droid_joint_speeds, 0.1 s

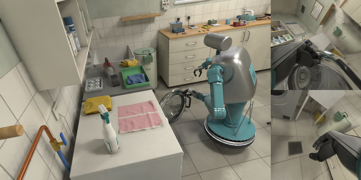R joints 4 32 9 144 23 -83 21, 457 -302 570, -2 0 -100, 100 0 -2, 24, tips 15 27 125, 21 66 125, 4 66 125. L joints -2 42 -45 133 -82 -46 91, 436 138 571, 70 -14 -70, -69 14 -71, 0, tips 15 -42 124, 22 -52 125, 4 -50 125. Torso joints 16. Base. Camera -31 1510 1555, 53 -66 -53, -81 -58 -10

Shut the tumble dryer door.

[0.00, 0.00, 0.00, 0.00, 0.00, 0.00, 0.00, 0.75, 0.000, 0.000, 0.000, 0.000, 0.000, 0.000, 0.000, 0.000, 0.000, 0.27, -0.23, 0.04, -0.07, 0.49, 0.06, -0.40, 1.00, 0.000, 0.000, 0.000, 0.000, 0.000, 0.000, 0.000, 0.000, 0.000, 0.000, 0.000, 0.000, 0.00]
